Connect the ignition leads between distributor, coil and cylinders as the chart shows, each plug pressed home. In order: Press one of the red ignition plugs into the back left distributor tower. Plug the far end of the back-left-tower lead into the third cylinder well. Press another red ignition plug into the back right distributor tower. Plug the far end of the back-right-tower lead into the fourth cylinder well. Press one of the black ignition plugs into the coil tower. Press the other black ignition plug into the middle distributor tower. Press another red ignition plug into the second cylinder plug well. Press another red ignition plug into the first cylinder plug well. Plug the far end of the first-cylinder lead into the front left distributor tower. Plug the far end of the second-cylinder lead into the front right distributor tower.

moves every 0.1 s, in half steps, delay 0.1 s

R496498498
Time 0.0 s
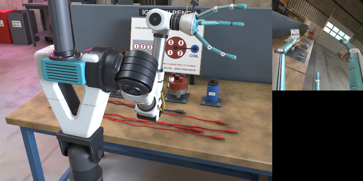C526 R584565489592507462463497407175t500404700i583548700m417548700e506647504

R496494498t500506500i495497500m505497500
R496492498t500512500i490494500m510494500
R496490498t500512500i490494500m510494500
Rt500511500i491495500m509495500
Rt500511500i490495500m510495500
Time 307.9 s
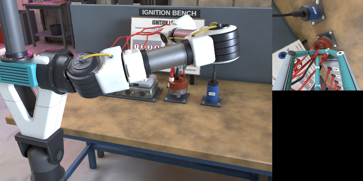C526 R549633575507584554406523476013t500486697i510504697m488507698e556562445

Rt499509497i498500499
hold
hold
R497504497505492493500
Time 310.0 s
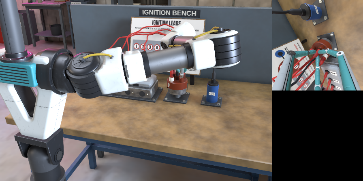C526 R550637575508582557409529470012t500486697i509504697m488507697e556565443

R497512500t499523491m528477484
R497518500t499523491
R497522500t499523491
R498520501t499523491
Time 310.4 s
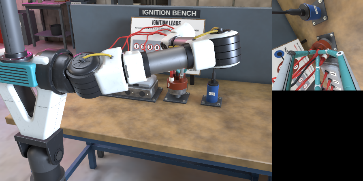C526 R550639574508582557409529470010t500487697i507503696m488507697e556566443

R498522501
R498522501t499523491i483491493
R498522501
hold
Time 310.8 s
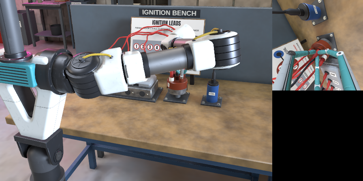C526 R550639574508582557409530470010t500487697i507502695m487506697e556566443

R498516501t499524491i485492495m530479484
R497502503t500522492i477488489m530485486
R497494503
R497488503
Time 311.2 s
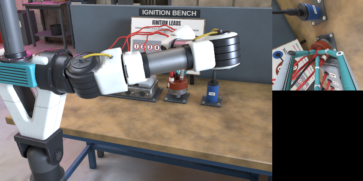C526 R550640574508582557409529470010t500487697i506503696m488506697e556566443

R497484503t500521492i477487488m529482486
hold
hold
hold
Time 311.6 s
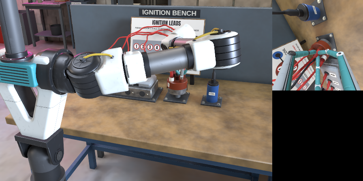C526 R550640574507583556409528470009t500488697i506504696m488508698e556566444

R496490501t500515495i483489492m521484490
R497490497t500505498i494496497m507495497
R495480488t500499500i500501500m499500500e502498480
R494464474i501501500m499501500e501494467
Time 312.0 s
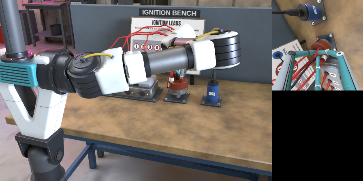C526 R550640574507583556409528470010t500487697i506503696m488508698e556566443

R490446454t500498500i503502501m498500500
R487438435t500498500i504502501m498500500
R490432417t500496501i508504502m496501501
R490428401t500495502i509505503m496502501
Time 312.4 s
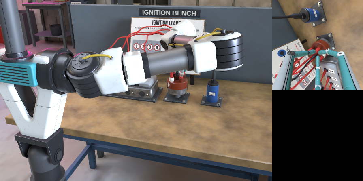C526 R549633569508582557409529471015t500485697i508505696m486509698e557565437

R498430389497500500500t500489502i513507503m491505501
R507436381496500501500t500487502i513507502m489506501
R519448380494500502500t500490501
R524458380494500502500i505503500
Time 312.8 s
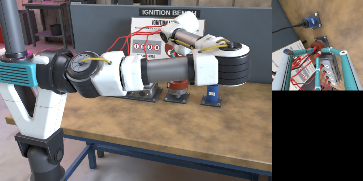C526 R549622553508582557409529470039t500474699i522512699m477514699e556570421

R525466390493498501500
R524470404493498501500
R519476424
R515482443496500501500
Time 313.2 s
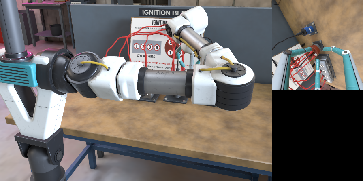C526 R553616535507584555409528469049t500469700i527515699m473516700e553579407

R509488464
R503492482
hold
hold
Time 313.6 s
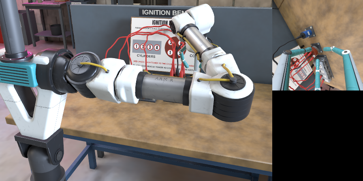C526 R556614527506584553409527469049t500469700i527515699m473516700e552582402

hold
hold
hold
hold
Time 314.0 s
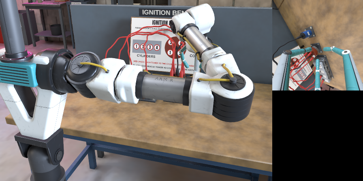C526 R556614527506585553409527469049t500469700i527515699m473516700e552582402

hold
hold
hold
hold
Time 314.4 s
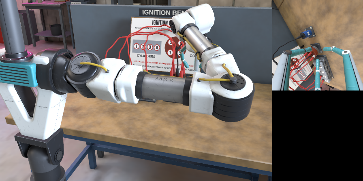C526 R556614527506585553409526469049t500469700i527515699m473516700e552582402

done
